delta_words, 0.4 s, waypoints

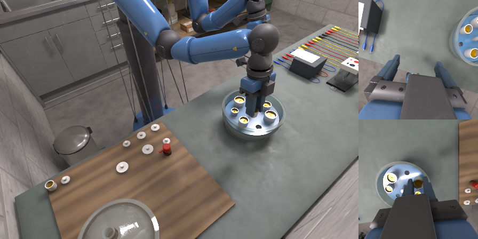R 217 486 463, 8 99 -14, -84 -1 -54, 27. L 330 480 815, 28 92 -27, -71 0 -71, 94. Base. Camera 663, -4 75 66, 100 5 0

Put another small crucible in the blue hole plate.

R right 45 down 29 away 21 ccw 2 close 5 L right 0 B500500500
